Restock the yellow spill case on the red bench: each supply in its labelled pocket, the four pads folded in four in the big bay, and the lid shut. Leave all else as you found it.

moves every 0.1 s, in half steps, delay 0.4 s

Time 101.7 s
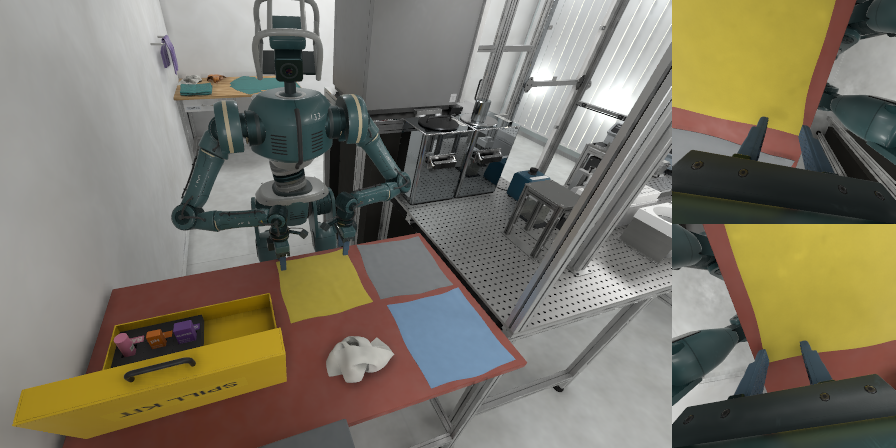C537 R458707460499600500529500404045e384657463 L515704480500600501471499596044e570657530

R500508500 L500508500
R500506500 L500506500
R500504500 L500508500
hold
hold
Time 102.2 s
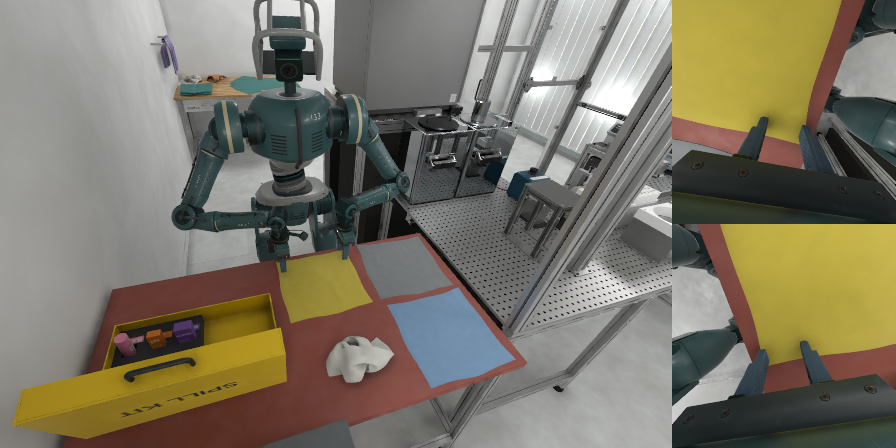C537 R458709460499600500530500404045e384657464 L515710480500600501471499596044e570657531

L500506500
R500506500500500500490 L500506500498500500490
R500506500500500500490 L500504500498500500490
R500506500500500500490 L500504500500500500490
R500506500500500500490 L502506498500500500490
R500506498500500500490 L502504498500500500490
R500506500500500500490 L502504500500500500490
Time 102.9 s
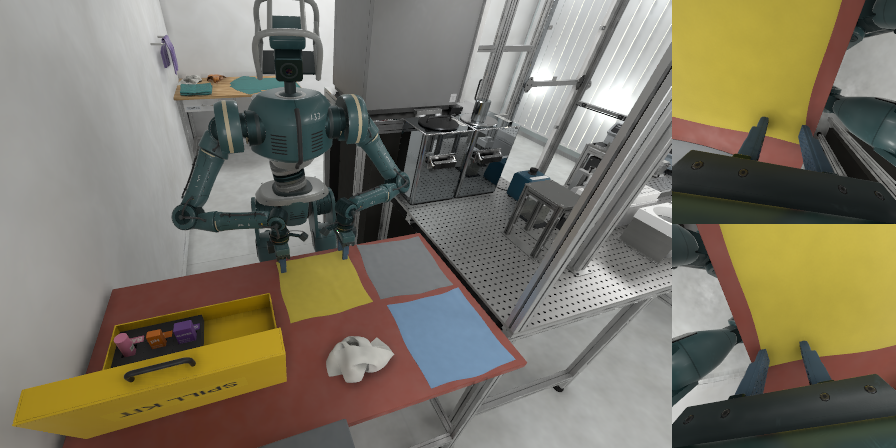C537 R458710460500600500530500404039e383657464 L515710480500600500471500596039e570657531

R498506498500500500490 L502506500500500500490
R498506500500500500492 L500504500500500498493
R498506500500502500494 L500504500500500498495
hold
L502504500
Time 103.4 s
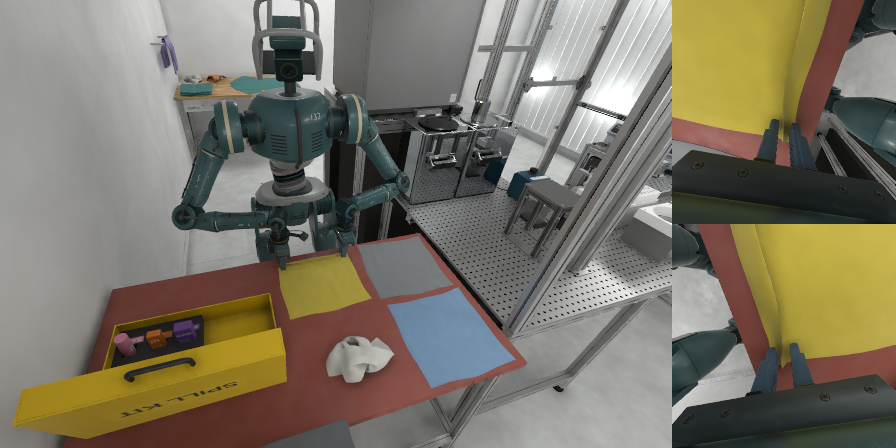C537 R459710460500600500530500405016e384657464 L515710480500600500471500596015e570657531

hold
hold
hold
hold
hold
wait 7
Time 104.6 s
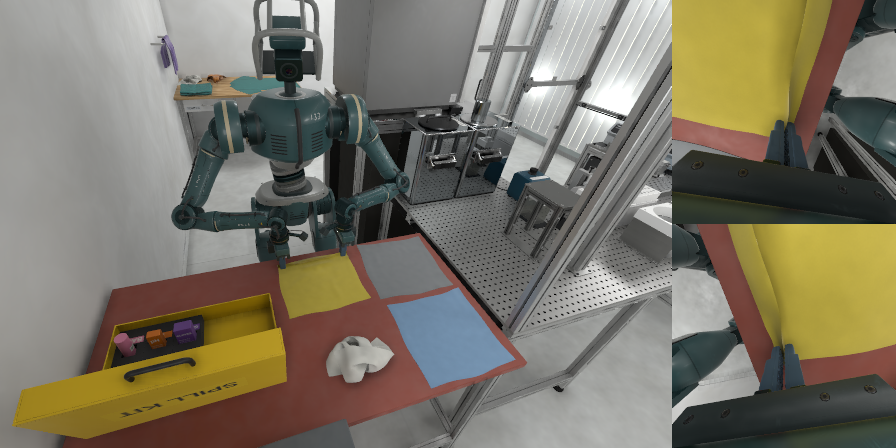C537 R458710460500600500529500404005e383657464 L515710480500600500471500596003e570657531

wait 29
R500500496 L502500498
R500492496 L504492496
R501482492500500500495 L503482492
R503472490 L503472488
R505466486 L505466484
R507464481 L507464481
R506464477 L508466477
R508468475 L508468475
R508470473502500502500 L508470471502500502500
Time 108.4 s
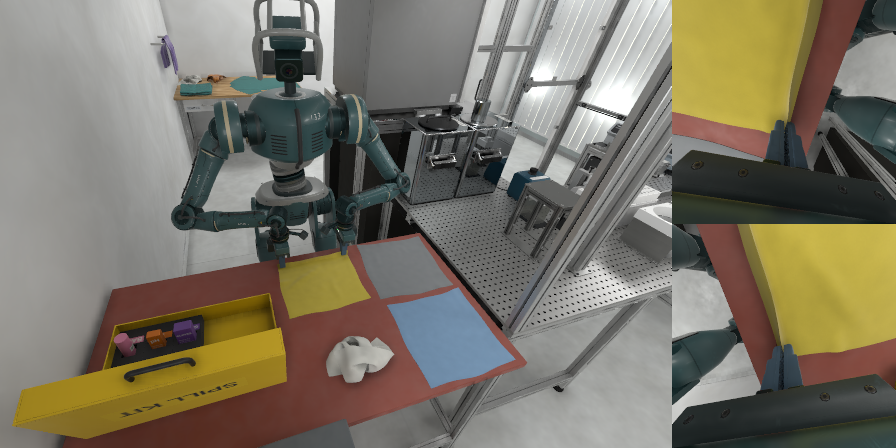C537 R459706458500600500529500404003e384656462 L516706478500600500471500596003e570657529

R510474471504500504500 L510476469506500502500
R509478467508500503500 L509478467508500503500e501488462
R509482467510500503500e518482468 L509480467508500503500e511478457
R509482465510500503500e515472461 L511480465508500503500e514472453
R511482465508500503500e515466457 L511482465510500503500e514470453
